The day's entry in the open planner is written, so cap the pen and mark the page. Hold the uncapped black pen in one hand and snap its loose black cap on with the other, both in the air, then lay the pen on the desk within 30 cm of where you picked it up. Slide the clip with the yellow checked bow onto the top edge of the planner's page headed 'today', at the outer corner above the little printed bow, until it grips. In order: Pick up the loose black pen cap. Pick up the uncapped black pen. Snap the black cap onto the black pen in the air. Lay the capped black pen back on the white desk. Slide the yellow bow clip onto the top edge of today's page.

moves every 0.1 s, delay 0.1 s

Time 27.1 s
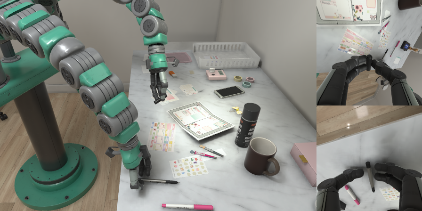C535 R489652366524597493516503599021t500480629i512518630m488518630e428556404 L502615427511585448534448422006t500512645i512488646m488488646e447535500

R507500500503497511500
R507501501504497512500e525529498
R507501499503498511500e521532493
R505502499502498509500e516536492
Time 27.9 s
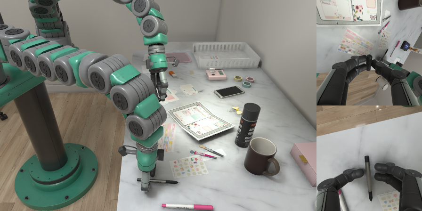C535 R492653367500600500510500600021t500480629i512518630m488518630e441576403 L502615427511585448534448422006t500512645i512488646m488488646e447535500

R500499500
hold
R500501500
R501503500e499499497
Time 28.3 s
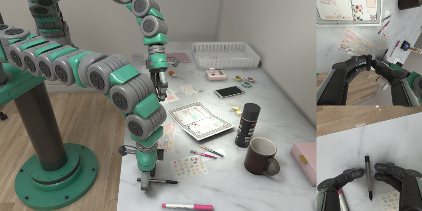C535 R492653366500600500510500599021t500480629i512518630m488518630e441575403 L502615427511585448534448422006t500512645i512488646m488488646e447535499

R501504500e499496496
R500504499e498495496
R499504500e499496497 Lt500484492i500513495
Ri500500501m500501501
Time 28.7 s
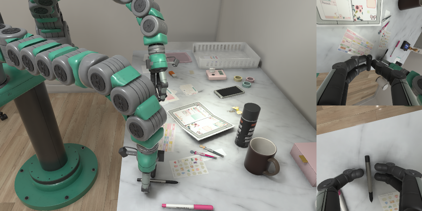C535 R492654366500600499510501599021t500480629i512518630m488518630e441574401 L502615427511585448534448422006t500512645i512488646m488488646e447535500

R499500500t500500501 L500500500
hold
hold
hold
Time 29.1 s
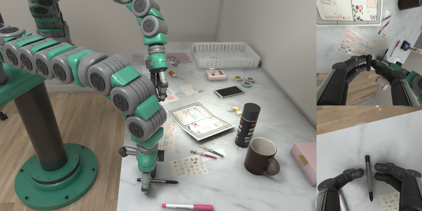C535 R492654366500600500510500599021t500480630i512518631m488518631e441573401 L502615427511585448534448422006t500511645i512487646m488488646e447535500

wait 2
R499501501t500505500i500495500m500495500
hold
R500500500t500505500i500495500m500495500
Rt500503500i500495500m500495500
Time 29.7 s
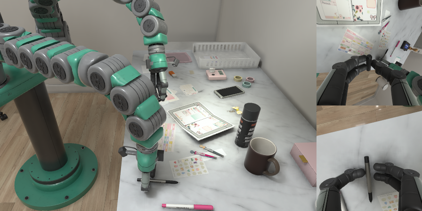C535 R492654367500600500510500599013t500484630i512514631m488514631e440573401 L502615427511585448534448422006t500511645i512487646m488488646e447535500

Rt500503500i500495500m500495500
Rt500503500i500495500m500495500
Rt500499500i500495500m500499500
R500501500t500501498i500498499m500498499
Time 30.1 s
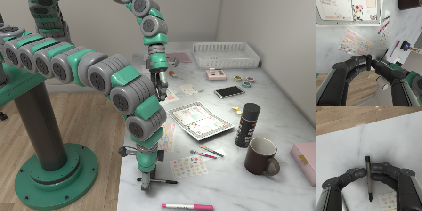C535 R492654366500600500510500599007t500487630i512510631m488510631e440573401 L502615427511585448534448422006t500511645i512487646m488488646e447535500

Rt500505496i500497497m500496497
Rt500508495i500496496m500495496
R500500500i500496497m500495497
Rt500507497i500494497m500494497
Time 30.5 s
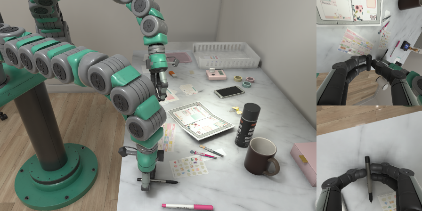C535 R492654366500600500510500599005t500487628i512509630m488510630e441573401 L502615427511585448534448422006t500511645i512487646m488488646e447535500

hold
hold
R496490503t500510494i500491495m500490495
R492478506t500516490i500486492m500486492
